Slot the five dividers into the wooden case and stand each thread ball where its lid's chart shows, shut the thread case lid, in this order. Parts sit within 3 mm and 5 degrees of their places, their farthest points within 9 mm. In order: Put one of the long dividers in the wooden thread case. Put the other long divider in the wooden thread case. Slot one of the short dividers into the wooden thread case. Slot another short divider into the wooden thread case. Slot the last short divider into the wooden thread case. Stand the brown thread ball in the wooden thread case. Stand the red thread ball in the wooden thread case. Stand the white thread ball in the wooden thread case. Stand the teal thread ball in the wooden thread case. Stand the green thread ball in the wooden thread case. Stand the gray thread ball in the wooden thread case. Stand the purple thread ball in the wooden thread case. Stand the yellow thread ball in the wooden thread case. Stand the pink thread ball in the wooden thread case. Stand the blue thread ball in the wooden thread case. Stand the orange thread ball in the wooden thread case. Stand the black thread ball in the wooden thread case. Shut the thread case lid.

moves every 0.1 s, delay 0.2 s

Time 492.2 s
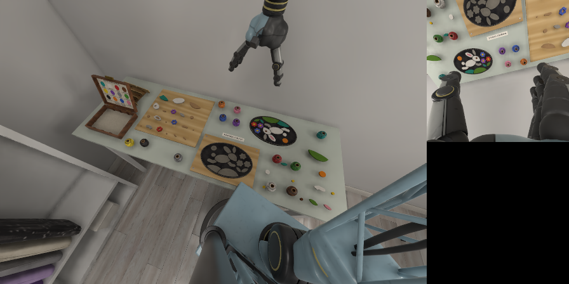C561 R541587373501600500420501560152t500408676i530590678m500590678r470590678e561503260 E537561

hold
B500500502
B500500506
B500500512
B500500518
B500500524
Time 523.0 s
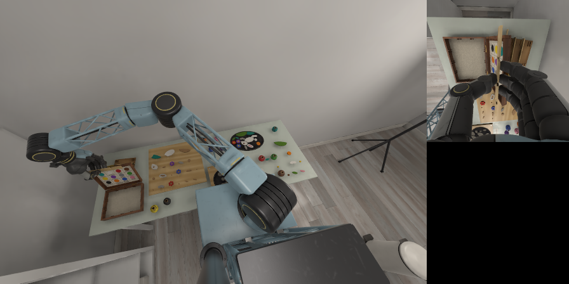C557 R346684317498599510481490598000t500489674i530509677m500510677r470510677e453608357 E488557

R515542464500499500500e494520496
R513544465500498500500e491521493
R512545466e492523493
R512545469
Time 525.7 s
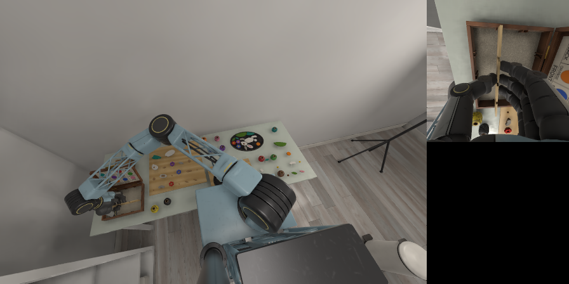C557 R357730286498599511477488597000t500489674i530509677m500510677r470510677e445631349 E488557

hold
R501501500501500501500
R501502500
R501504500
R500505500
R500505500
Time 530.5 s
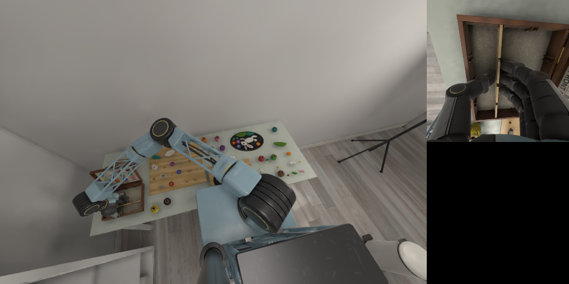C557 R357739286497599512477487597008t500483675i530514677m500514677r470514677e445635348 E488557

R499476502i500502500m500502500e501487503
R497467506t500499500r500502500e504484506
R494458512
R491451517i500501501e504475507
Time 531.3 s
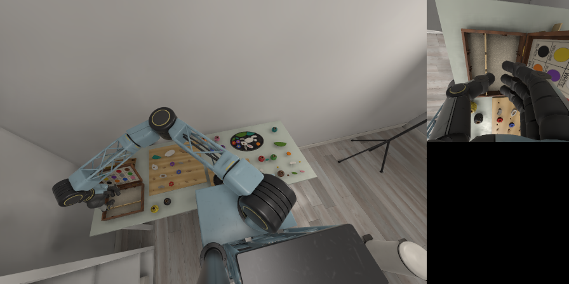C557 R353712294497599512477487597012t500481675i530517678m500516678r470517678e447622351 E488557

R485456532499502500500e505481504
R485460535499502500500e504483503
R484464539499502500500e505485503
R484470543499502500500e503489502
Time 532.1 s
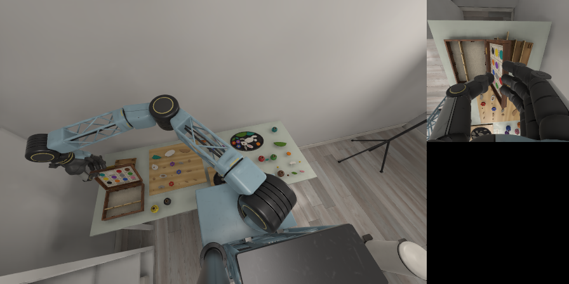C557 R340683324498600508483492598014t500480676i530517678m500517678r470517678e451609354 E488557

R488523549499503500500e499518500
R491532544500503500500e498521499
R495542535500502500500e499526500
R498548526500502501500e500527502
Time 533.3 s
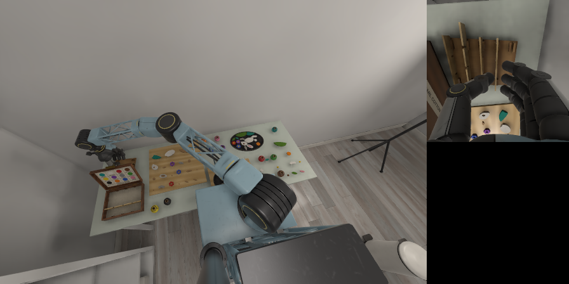C557 R336724355500600505488495599014t500480676i530517678m500517678r470517678e450634354 E488557

hold
hold
R500506500
R500513500
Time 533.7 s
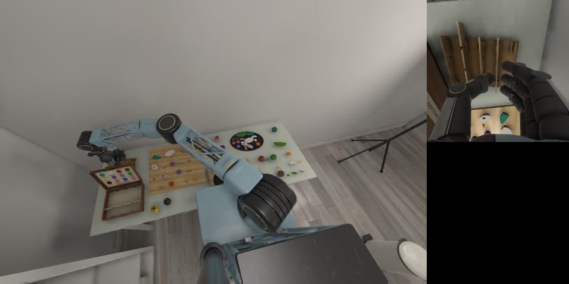C557 R336726355500600505489495599014t500480676i530517678m500517678r470517678e450635354 E488557

R500521499
R500525499
R500522499
R500515500e499511497
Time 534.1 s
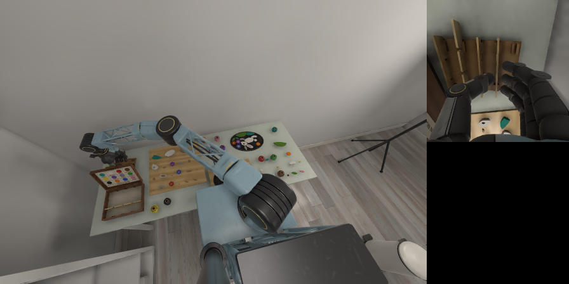C557 R336732355500600505489495599014t500480676i530517678m500517678r470517678e449637353 E488557

R500507500
R501503500
hold
hold
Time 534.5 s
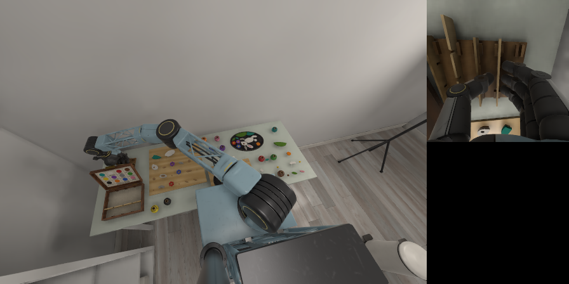C557 R336738354500600505489495599014t500480676i530517678m500517678r470517678e449642351 E488557

R500500500t500503500i500498500m500497500r500497500
Rt500506500i500494500m500494500r500494500
hold
Rt500506500i500494500m500494500r500494500
Rt500506500i500494500m500494500r500494500
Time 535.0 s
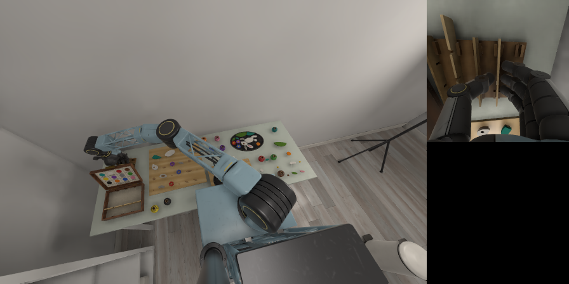C557 R336738355500600505489495599009t500482676i530515678m500515679r470515679e449642351 E488557

Rt500502499i500499499m500499499r500499499
Rt500512494i500494497m500494497r500494497
Rt500523487i500489494m500489494r500488494
Rt500529482i500484492m500484492r500483492
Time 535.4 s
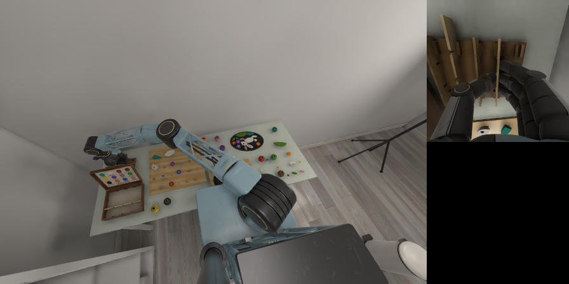C557 R336738355500600505489495599001t500486677i530510679m500510679r470510679e449642351 E488557

Rt500528484i500485493
Ri500485493m500484493
R500499501
R500499502
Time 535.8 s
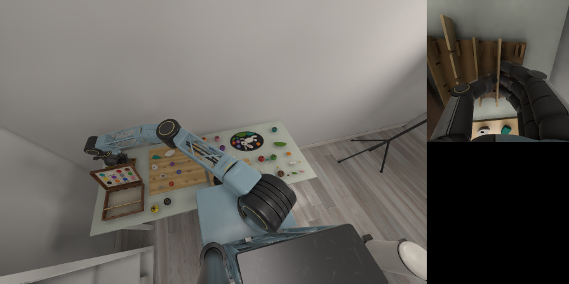C557 R336738355500600505489495599000t500489675i530509677m500510678r470510678e449642351 E488557

R500499505
R500500508
R499500511
R499500512
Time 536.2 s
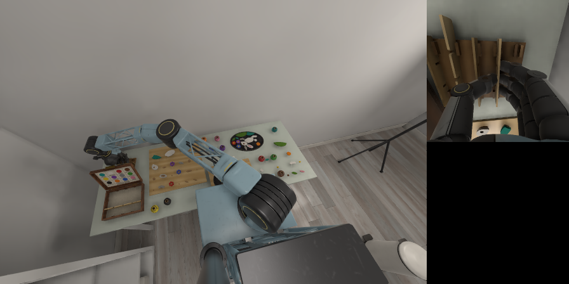C557 R336738355500600505489495599000t500489675i530509677m500510678r470510678e449642351 E488557

R499500512
R499500513
R499500514
R499500514
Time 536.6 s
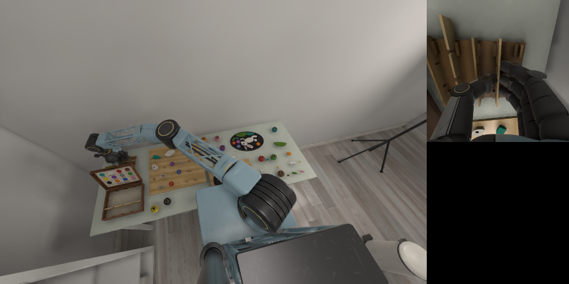C557 R335738360500600505489495599000t500489675i530509677m500510678r470510678e448642351 E488557

R499500513
R499500512
R499500510
R499500509
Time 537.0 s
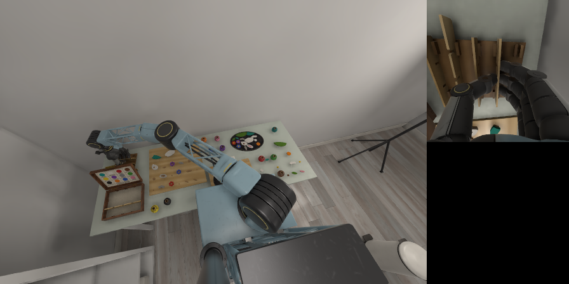C557 R335738365500600505489495599000t500489675i530509677m500510678r470510678e447642349 E488557

R499500507
R499500505
hold
R500499501
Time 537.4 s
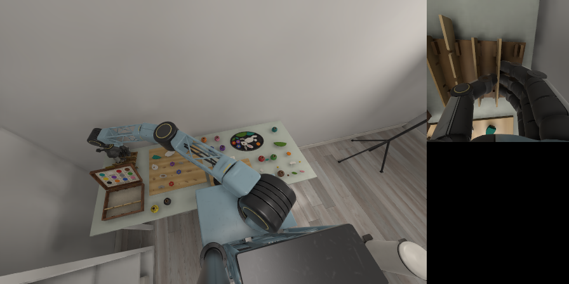C557 R334738369500600505489495599000t500489675i530509677m500510678r470510678e446642348 E488557

Re502503501
hold
hold
Rt500521489i500488495m500488495r500487494
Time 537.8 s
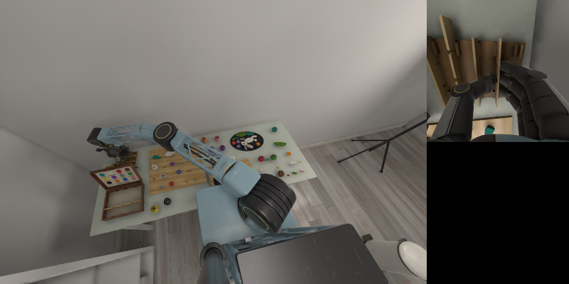C557 R334737370500600505489495599000t500489675i530509677m500510678r470510678e446643348 E488557

Rt500507497i500496498m500496498r500495498
Rt500499500i500501500m500501500r500501500
hold
Ri500501500m500501500r500501500
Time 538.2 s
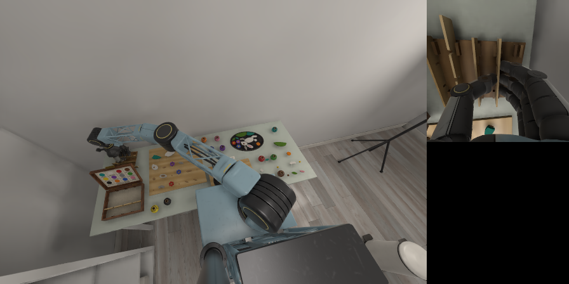C557 R334737370500600505489495599000t500488675i530510678m500510678r470510678e446643348 E488557

Rt500500499
Rt500498500i500503500m500503500r500503500
Rt500495500i500505500m500505500r500506500
Rt500494501r500505500
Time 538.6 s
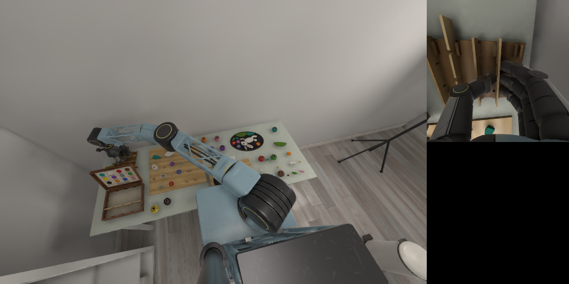C557 R334737370500600505489495599002t500486675i530512678m500512678r470512678e446643348 E488557

Rt500496501r500503500
hold
hold
hold
hold
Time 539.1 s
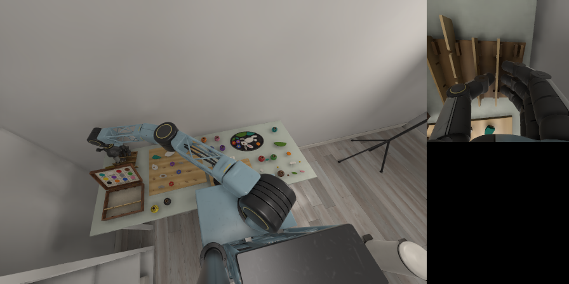C557 R334737370500600505489495599012t500481676i530516678m500517678r470517678e446643348 E488557

R501499500
R501494500
R500487500
R500480498
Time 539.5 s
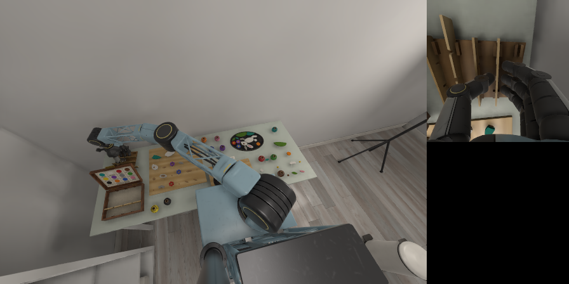C557 R334737369500600505489495599012t500481676i530516678m500517678r470517678e446643348 E488557

R501478494
R501480485
R500483475e502491505
R499486466e504493504
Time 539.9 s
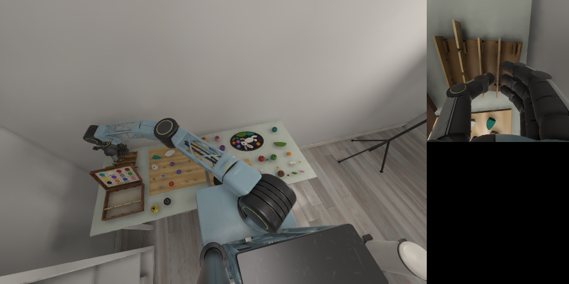C557 R334729367499600505489495599013t500481676i530517678m500517678r470517678e448637351 E488557

R501490463e502493503
R502494467e500494501
R502497474e499497500
R501502484
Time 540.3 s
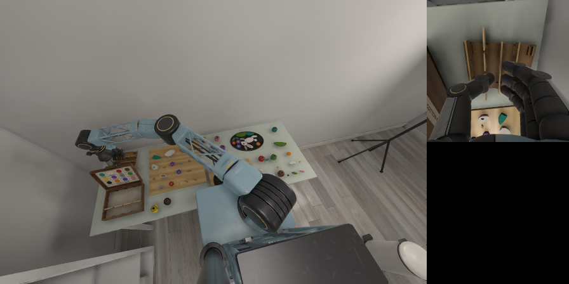C557 R334725354499600506489494599013t500481676i530517678m500517678r470517678e448635352 E488557

R500505493
R500504498
hold
hold
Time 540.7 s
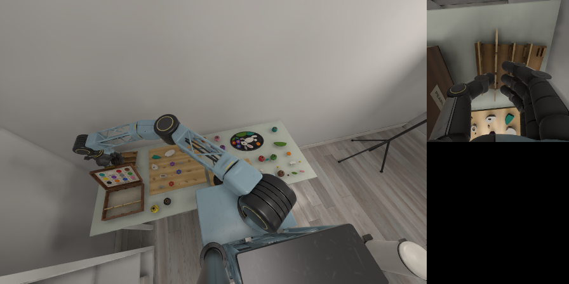C557 R334726349500600505489495599013t500481676i530517678m500517678r470517678e448635352 E488557

hold
R501506499
R501513499
R501521499
R500524499e500515496
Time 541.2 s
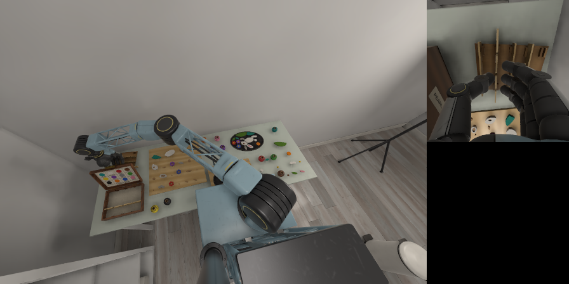C557 R334727348500600505489495599013t500481676i530517678m500517678r470517678e448635352 E488557

R500522499
R500516500
R500508500
hold
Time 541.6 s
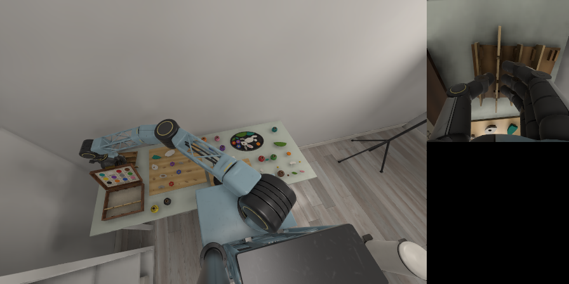C557 R335736348500600505489495599013t500481676i530517678m500517678r470517678e448640350 E488557

hold
hold
Rt500504500i500497500m500496500r500496500
Rt500506500i500495500m500495500r500495500
Rm500495500r500494500
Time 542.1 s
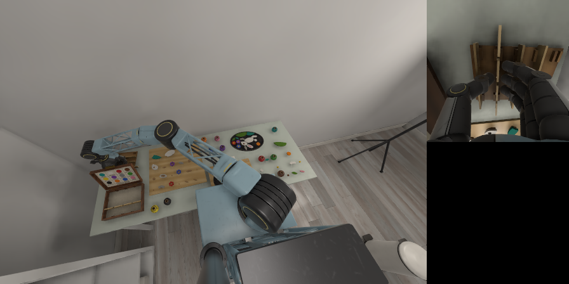C557 R334738348500600505489495599012t500481676i530516678m500517678r470517678e447641350 E488557

Rt500506500i500495500m500495500r500494500
Rt500506500i500495500m500495500r500494500
Rt500501500i500495500m500495500r500499500
Rt500511494i500495497m500494497r500494497
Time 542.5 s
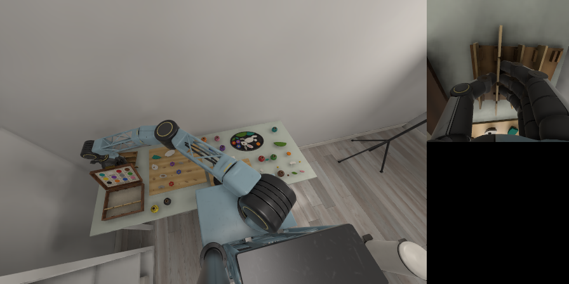C557 R334738348500600505489495599001t500487676i530511678m500511679r470511679e447641350 E488557

Rt500523488i500490495m500489494r500488494
Rt500531482i500486493m500485492r500483492
Ri500486493
R501496500i500485493m500484493
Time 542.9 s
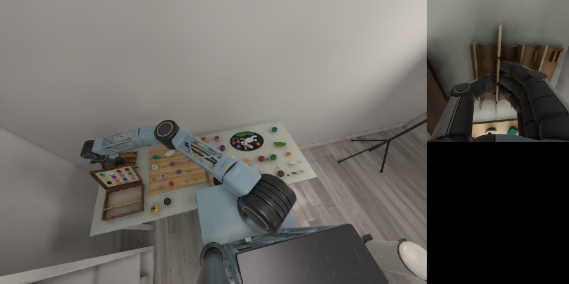C557 R334738348500600505489495599000t500489676i530510678m500510678r470510678e447641350 E488557

R501491500
R500486503r500483492
R499485508
R497484518
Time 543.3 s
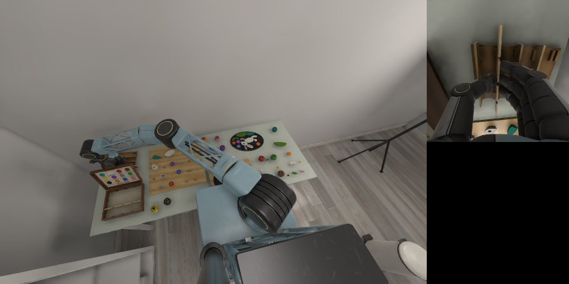C557 R335735348499600505489495599000t500489675i530509677m500510678r470510678e447640350 E488557

R495482528e499496498
R493477537e496495495
R493473542e493491492
R494466540501499500500e494484493
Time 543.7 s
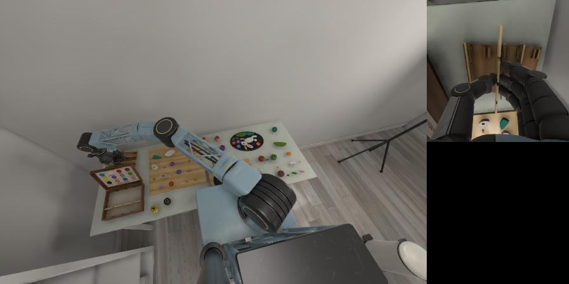C557 R333729357499600505489495599000t500489675i530509677m500510678r470510678e447638350 E488557

R498462532e498482498
R502460518501499500500e504480505
R506458504501499500500e510478513
R509457489501498500500
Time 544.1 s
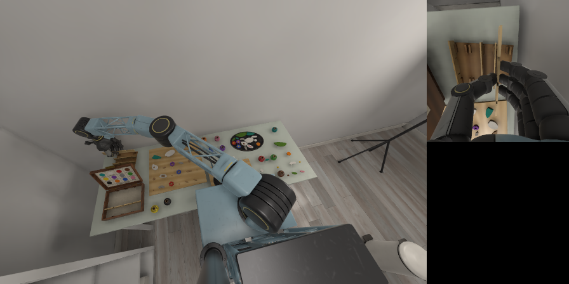C557 R331714371499600505488495599000t500489675i530509677m500510678r470510678e445632348 E488557

R513457477501498500500
R515458468501498500500
R517462461501498500500e516473516
R517467456500498499500e514478511
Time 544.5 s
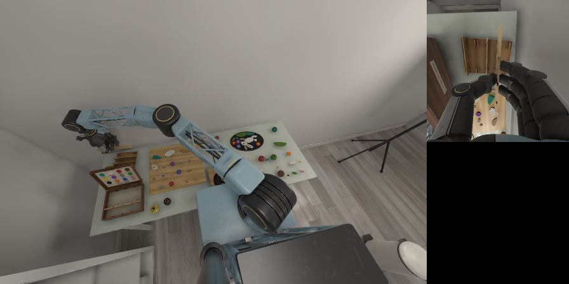C557 R335697366499600507486493599000t500489675i530509677m500510678r470510678e450622355 E488557

R517472453500497499500e511482508
R517476451e508483505
R518481449500498500500e505484503
R518489447500498500500e503489501
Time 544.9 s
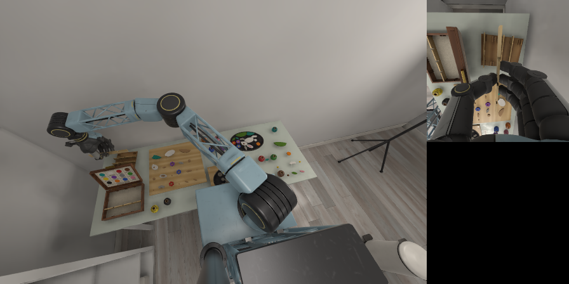C557 R342684348498600509482491598000t500489675i530509677m500510678r470510678e457611361 E488557

R517497446500498499500e500493498
R516508448500498499500e496499496
R514520451500498499500e494505495
R512532457500498499500e491514494
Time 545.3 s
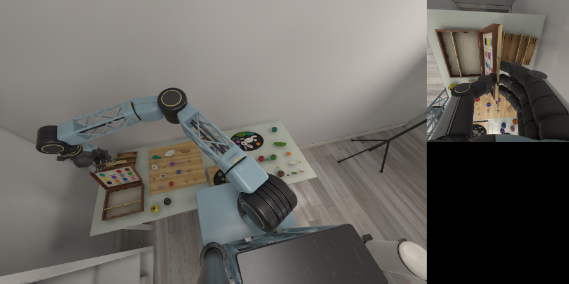C557 R349681325497599510480489597000t500489675i530509677m500510678r470510678e458606361 E488557

R508540463e491519494
R507546469500499500500e490525494
R505550475e491526494
R504552479e492528494
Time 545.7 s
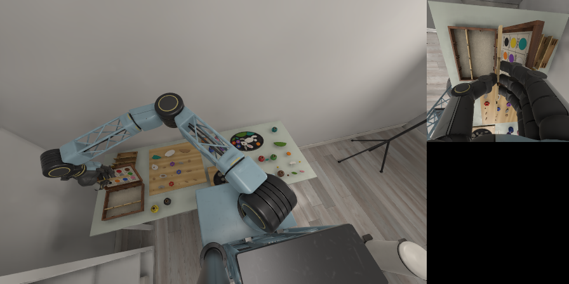C557 R353694310498599511478489597000t500489675i530509677m500510678r470510678e455610359 E488557

R502552483
R502549486
R501543490
R501534494e498525497
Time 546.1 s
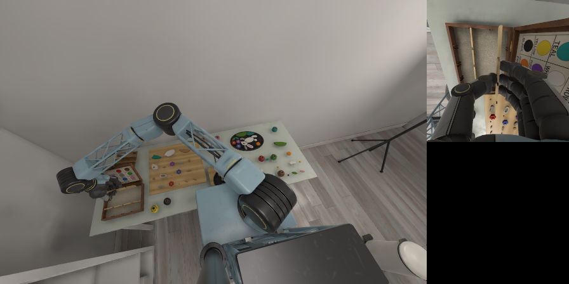C557 R354717301498599511477489597000t500489675i530509677m500510678r470510678e450622355 E488557

R500523498
R501514499
hold
hold
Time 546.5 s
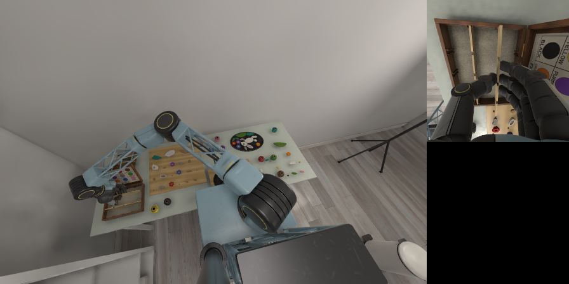C557 R354729300498599511477489597000t500489675i530509677m500510678r470510678e449631354 E488557

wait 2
R500500500
R499501500
R499502500
R500503500
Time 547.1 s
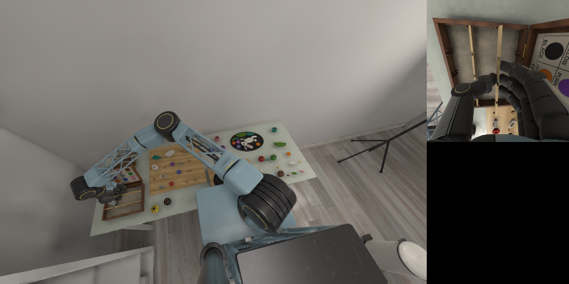C557 R354730300497599511477489597000t500489675i530509677m500510678r470510678e449631354 E488557

R500504500
R500504500
R500504500
R501504500
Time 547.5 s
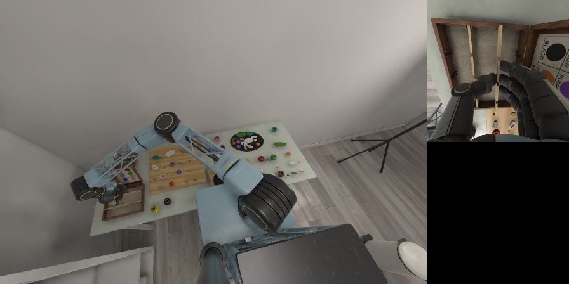C557 R354731300497599511477489597000t500489675i530509677m500510678r470510678e449632353 E488557

R501504500
R501504500
R500504500
hold
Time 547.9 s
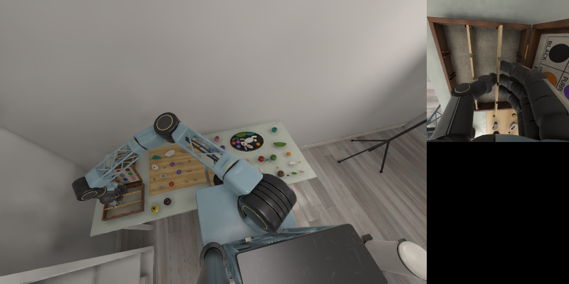C557 R354733300497599511477489597000t500489675i530510677m500510678r470510678e449632353 E488557

hold
hold
R500502500
R500505500
R500507500e501507500
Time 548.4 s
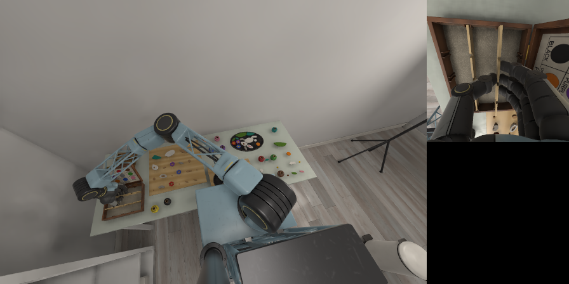C557 R354733300497599511477489597000t500489675i530510677m500510678r470510678e449633353 E488557

R500508500
R500508500
R500507500
R500507500
